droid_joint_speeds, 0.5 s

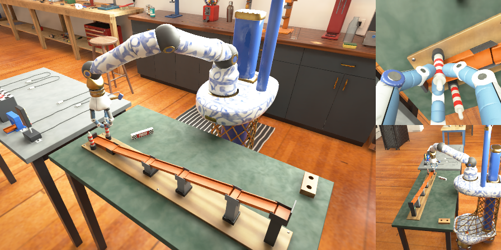R joints 11 63 -47 74 49 64 -99, 522 -334 895, 1 2 -100, 81 58 2, 11, tips 0 -12 146, 13 7 146, -11 6 146. Torso joints 584. Base. Camera 1011 475 1495, -67 -48 -57, -58 81 0

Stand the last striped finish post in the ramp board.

[0.01, 0.03, 0.03, 0.00, 0.01, -0.04, -0.01, 1.00, 0.000, 0.000, 0.000, 0.000, 0.000, 0.000, 0.000, 0.000, 0.000, 0.000, 0.000, 0.000, 0.000]
